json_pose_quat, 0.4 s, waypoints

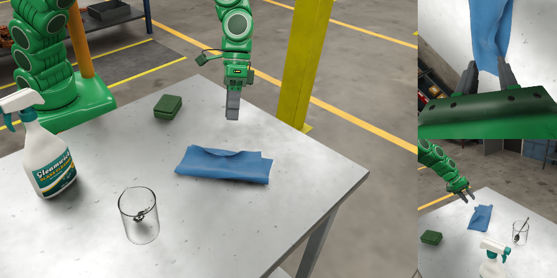R 603 362 126, 38 -30 -88, -75 45 -48, 38. Camera 1151 -48 618, -65 40 -64, 53 85 1
{"arm": {"position": [0.603, 0.362, 0.126], "rotation": [0.094, -0.472, 0.846, -0.231], "gripper": 0.038}}

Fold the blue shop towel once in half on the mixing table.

{"arm": {"position": [0.624, 0.393, 0.103], "rotation": [0.050, -0.660, 0.739, -0.130]}}
